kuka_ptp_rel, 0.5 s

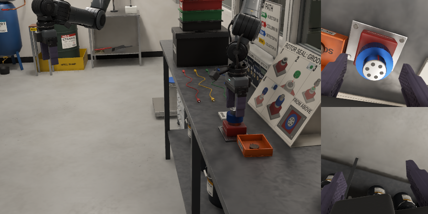R joints 34 -15 -33 74 20 -111 17, 533 43 222, 0 0 -100, 0 -100 0, 94. L joints -60 51 49 87 -72 -18 -151, 106 674 100, 0 0 -100, -39 -92 0, 80. Torso joints 757. Base. Camera 1019 1577 602, -52 -78 -36, -83 56 -2

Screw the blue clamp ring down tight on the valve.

L: PTP_REL {A1 -2.01, A2 4.60, A3 8.19, A4 11.26, A5 -10.88, A6 1.15, A7 15.44}
